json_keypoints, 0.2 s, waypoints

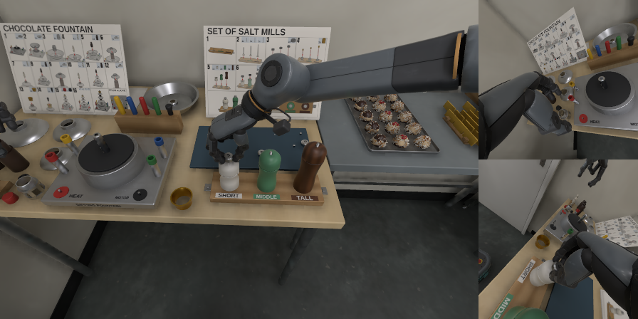R 490 25 992, -1 -1 -100, 3 100 -1, 17, tips 17 29 123, 25 62 124, 6 63 124, -14 43 56. L 439 444 1107, 0 1 -100, -88 -47 -1, 60, tips 16 -8 124, 27 -85 125, 6 -85 125, -13 -40 66. Base. Head 0 49. Camera 128 -1 1394, 66 0 -75, 0 -100 0
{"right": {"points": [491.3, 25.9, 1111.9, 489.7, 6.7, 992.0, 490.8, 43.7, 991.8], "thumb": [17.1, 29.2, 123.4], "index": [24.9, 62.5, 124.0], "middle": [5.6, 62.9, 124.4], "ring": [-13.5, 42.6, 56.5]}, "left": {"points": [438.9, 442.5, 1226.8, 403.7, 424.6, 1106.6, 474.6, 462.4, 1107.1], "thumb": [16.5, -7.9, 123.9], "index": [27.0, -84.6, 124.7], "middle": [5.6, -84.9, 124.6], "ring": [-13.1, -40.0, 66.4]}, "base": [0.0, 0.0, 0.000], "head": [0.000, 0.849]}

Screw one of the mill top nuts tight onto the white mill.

{"right": {"points": [489.6, 24.7, 1111.7, 486.8, 15.3, 991.6, 492.7, 36.4, 991.8], "thumb": [18.5, 41.9, 119.8], "index": [24.9, 58.0, 122.8], "middle": [5.6, 54.8, 121.3], "ring": [-13.4, 42.2, 56.5]}, "left": {"points": [439.2, 443.3, 1226.4, 404.0, 425.4, 1106.2, 474.9, 463.2, 1106.7], "thumb": [16.4, -8.1, 123.9], "index": [27.2, -84.8, 124.7], "middle": [5.6, -85.4, 124.6], "ring": [-13.1, -39.9, 66.6]}}
